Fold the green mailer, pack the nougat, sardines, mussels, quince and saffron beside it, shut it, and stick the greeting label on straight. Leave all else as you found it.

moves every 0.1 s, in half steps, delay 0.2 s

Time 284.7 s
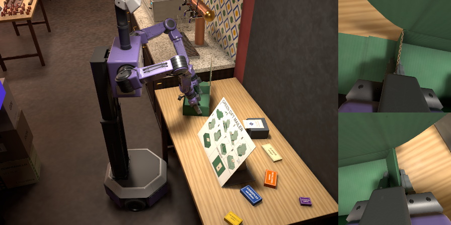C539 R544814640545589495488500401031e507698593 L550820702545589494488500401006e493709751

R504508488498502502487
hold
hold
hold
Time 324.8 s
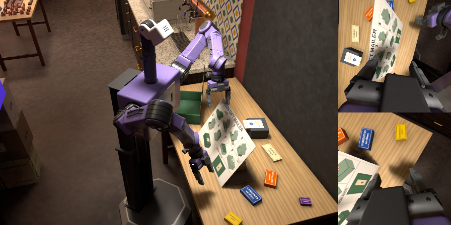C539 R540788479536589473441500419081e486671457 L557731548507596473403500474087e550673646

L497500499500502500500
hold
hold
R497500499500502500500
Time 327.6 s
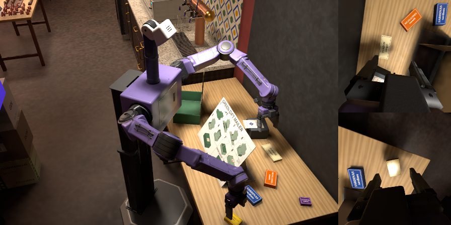C539 R567798438509599491428500431081e494695440 L628777549507596474405499470087e574695626

L562596485e520576437
L542566491
L522534494
hold
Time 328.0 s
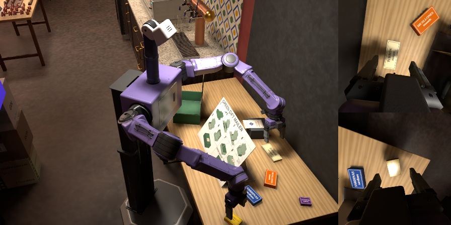C539 R567798438509599491428500431081e494695440 L639795546507596474405499470087e578708615

hold
hold
hold
hold
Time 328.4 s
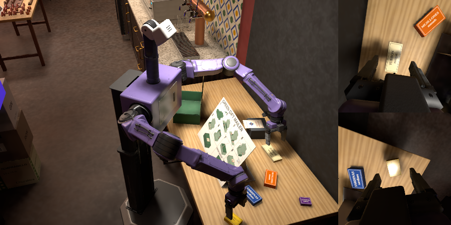C539 R567798438509599491428500431081e494695440 L641797546508596474405500470087e579711612

R501500497 L502500499
R501500497 L501498497
hold
hold
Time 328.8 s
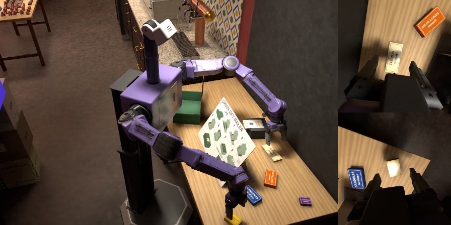C539 R567798438509599491428500431081e494695440 L641797546508596474405500469087e579711612

hold
hold
R500530504 L498532501
R500560509500498500500 L496562502
R499586512 L495588503
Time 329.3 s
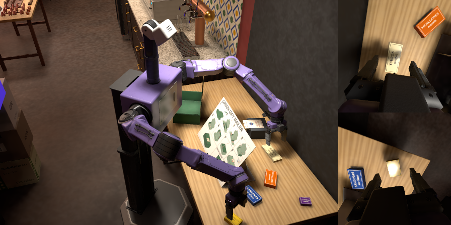C539 R567798438509599491428500431081e494695440 L641797545508596474405500469087e579711612

R502588508e529552508 L498588501
R500580504e523552506 L498580501
R499564503e515546504 L498564501
R500544500 L500542500
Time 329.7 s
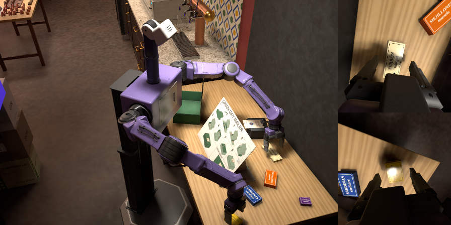C539 R567812439508599492428500430081e498701442 L640812546508596474405500470087e579718609

R500526500 L500526500
R500512500 L500514500
hold
hold
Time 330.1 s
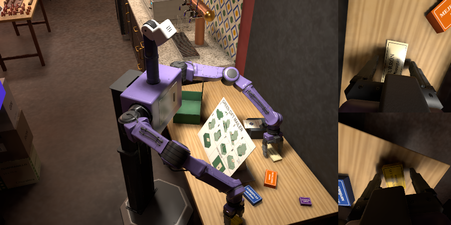C539 R567820440509599492428500430081e501708442 L640819545508596474405500470087e579724606

R500500500500500500460 L500498500500500500460
R500500500500500500460 L500498500500500500460
R500500500500500500473 L500498500500500500460
L500500500500500500487
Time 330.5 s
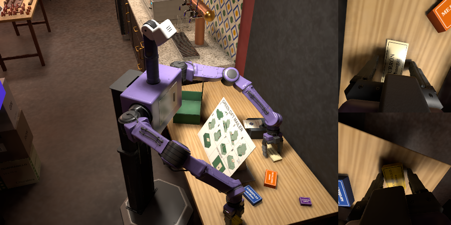C539 R567820440509599492428500430052e501708442 L640820546508596474405500469073e579725606

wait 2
R500498500 L500498500
R500488500 L500488500
R497474504 L498472501
R486444518500504500500 L491436500
R471422536500510500500 L482406500
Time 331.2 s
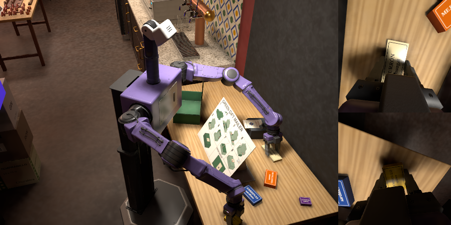C539 R567820440509599491428500430049e501708442 L640819545508596474405500469054e579725606

R452418561500518500500e477408507 L467384501500502500500e496418551
R435434581500524500500e479410517 L453382503e492418557
R424450595501528502500e485414529 L444386503e486420558
R421456599501530502500e492416542 L443388501e483424553
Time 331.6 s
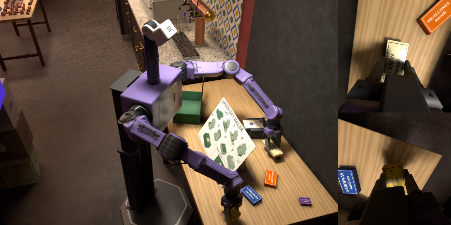C539 R564809445509599491425501434049e498696443 L638806545509596474405500470054e579714611

R421456599501530502500e495418549 L440390500e477430549
R420456597501530502500e496422555 L440390500501502502500
R419458598501530502500e495426563 L438390501
R419458598501530502500e493430568 L436390502
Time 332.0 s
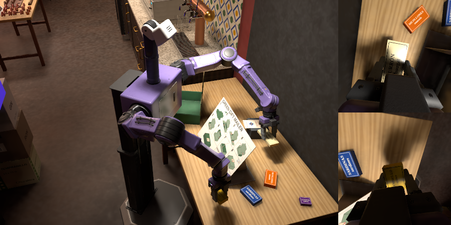C539 R551800462508599490415501448049e496681449 L628786546509596473405500470054e576700622

R420458600501530502500e490432574 L434392501
R423460593499528503500e488440571 L429396501
R445472565499520503500 L423400502500502500500
R471486532 L416408501
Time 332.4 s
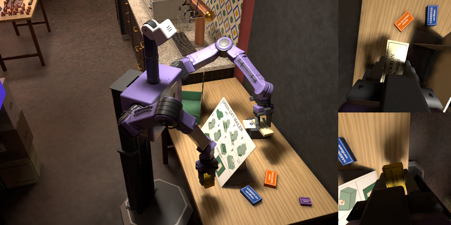C539 R537793479505599489407501464049e494668461 L617767546508596474404500471054e571690629

L405422502
L395440500501502502500
L385460503e467480536
L378478506
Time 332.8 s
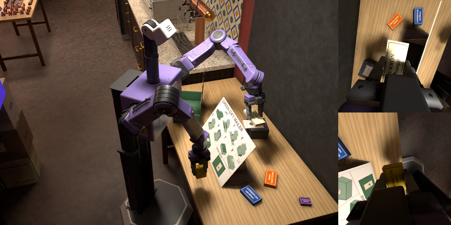C539 R530789487503599488404500473049e493663467 L603750547509596473404501471054e564682636

L376488510
L375492508
L375492508501502502500e472484520
L381492507e475484517
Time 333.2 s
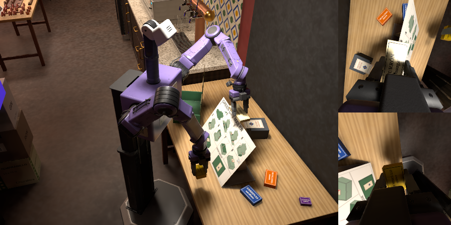C539 R530789487503599488404500473049e493663467 L582745547508596473404501472054e558679643

L418492505e483490511
L459496502
hold
L500500500
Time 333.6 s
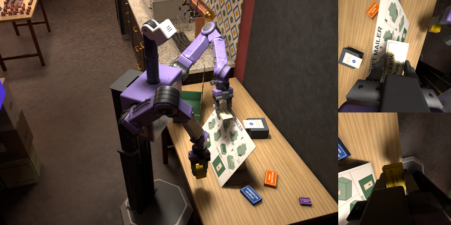C539 R530789487503599488404500473049e493663467 L562744549508596473404501473054e553676646

hold
hold
hold
R498498501 L496498502
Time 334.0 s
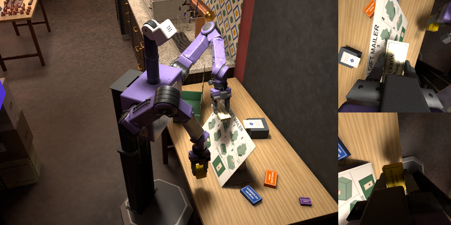C539 R530789487503599488404500473049e493663467 L561744549507596474404500473054e553676646

R496498502 L496498502
hold
L497498499
hold
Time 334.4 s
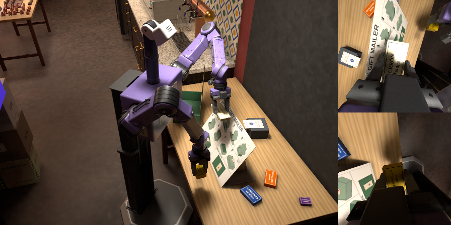C539 R530789487503599488404500473049e493663467 L561744549508596473404500473054e553676646

hold
L500498500
B497500504
B489500514
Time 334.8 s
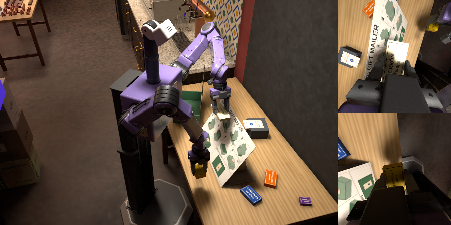C539 R529789487503599488404500473049e493663467 L560744549508596473404500473054e553675646

B478499532
L494496505 B466498554
R494494507 B457497572
L492496512 B450495580
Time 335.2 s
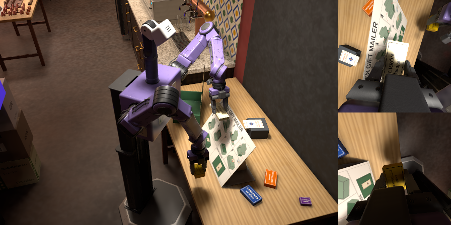C539 R528790489503599489404499471049e491663470 L558744551507596474404500471054e548675649

B446494585
B446494584
B448494577
B454495568
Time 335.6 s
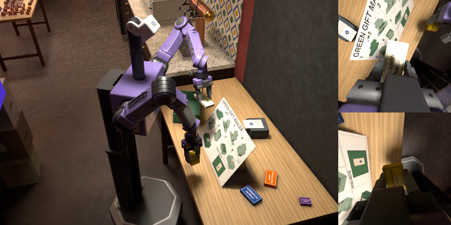C539 R522789512506599489412500453049e490663484 L539744579513596475412500453054e510676672

B462496555
R502502498 B472497539
L508502496 B484497521
R504504496502500500500 B494498508
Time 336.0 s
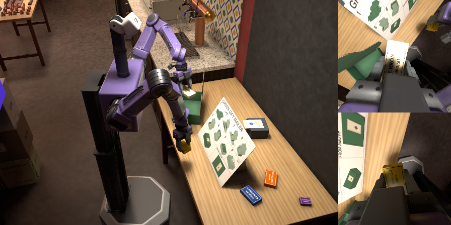C539 R511789531508599490423500437049e486663498 L515743600518596478423500437054e470676686

B500498509
L506500496 B500498521
B500498536
R496496506 B500498549
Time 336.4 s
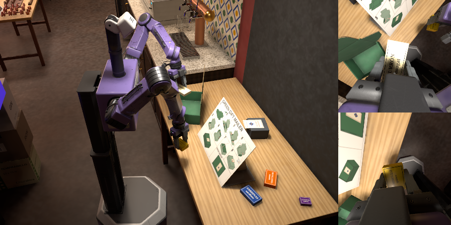C539 R509789535509599491426500433049e485663501 L510744604518596480426500433054e461676688

L494498506 B500498559
B499498568
L500500500 B499498574
B500497578
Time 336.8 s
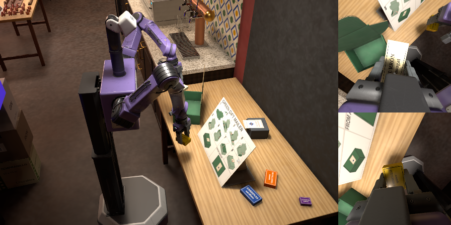C539 R513789547510599492435501424049e494663510 L505744615521596482435500424054e445676692

B500497580
R499498502 L498498501 B500497580
B500497578
B500497574
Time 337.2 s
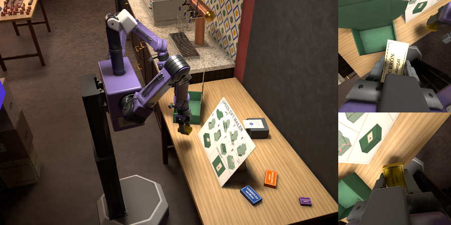C539 R516789568511599495453500412049e505663528 L492744633524596487453500412054e417676695

B500497568
B501497559
B501497549
R501500498 B501497539
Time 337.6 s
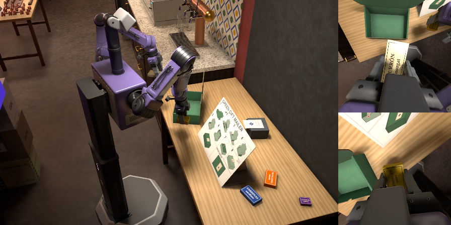C539 R513789589512599497473500404049e511663547 L477744648527596492473500404054e390676691

B500497527
R501500496 L502500497 B500497514
hold
L503498497
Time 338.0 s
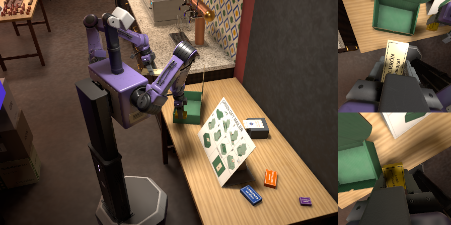C539 R511789600512599499485500401049e514663559 L467744654527596496485500401054e376676687

hold
hold
hold
hold
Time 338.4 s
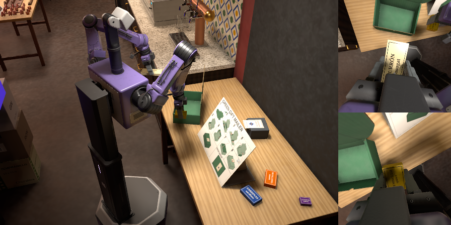C539 R511789600512599499486501401049e514663559 L467744654527596496486500401054e375675687

hold
hold
R516506534 B500500500
R532512568
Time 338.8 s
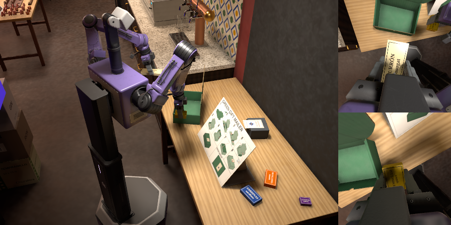C539 R511789601512599499486501401049e514663559 L467744654527596496486500401054e376675687

R545516597e531552541
R546516601e531556541
R546516601e527558543
R546516598e520560545
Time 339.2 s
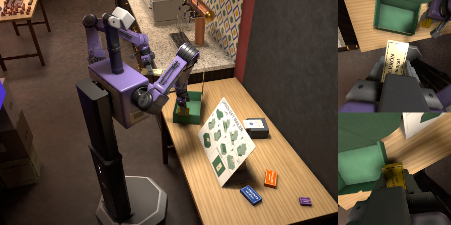C539 R516791613512599498486500401049e517667564 L467744654527596496486500401054e376675687

R545516600e514562548
R543514595500500500500e510562545
R529510568
hold
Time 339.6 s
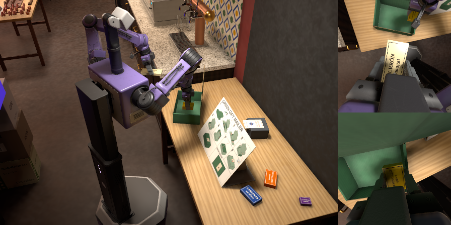C539 R524794630512599498485500401049e521678572 L467744654527596496486500401054e375675687

hold
hold
R500498497
hold
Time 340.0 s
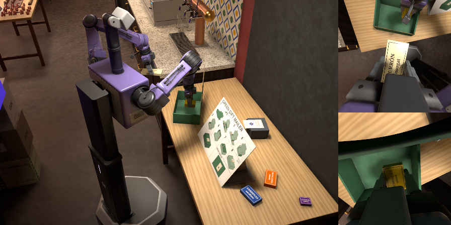C539 R527795636512599498485500401049e522684576 L467744654527596496485500401054e375676687

hold
R502500501 L500500503
R503500503 L500500503
hold
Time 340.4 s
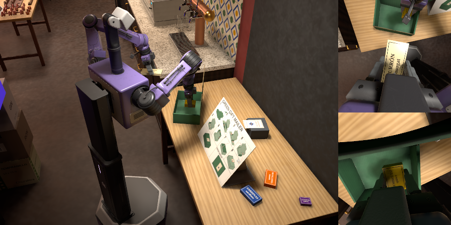C539 R527795636512599498485500401049e522684576 L467744654527596496485500401054e375676687

hold
hold
R500536500 L503502500
R500572500 L507506501
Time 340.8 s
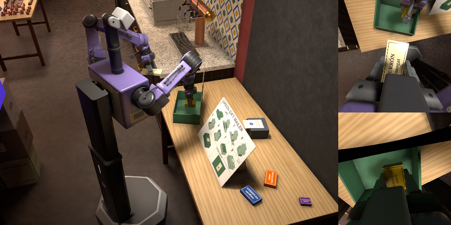C539 R527796637512599498485500401049e522684576 L467744655527596496486500401054e375676687

R500602500e503566537 L510508500
R502602501501500498500e503570534 L512508502
R500584500 L512508502
R500562497 L510508500
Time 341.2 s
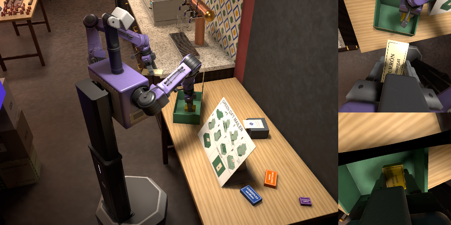C539 R527808637511599497485499401049e522691580 L469745655527596496486500401054e377675687

R498536499 L508508499
R498520499 L510508500
R500508500 L510508500
R502504501500500500515 L512508502
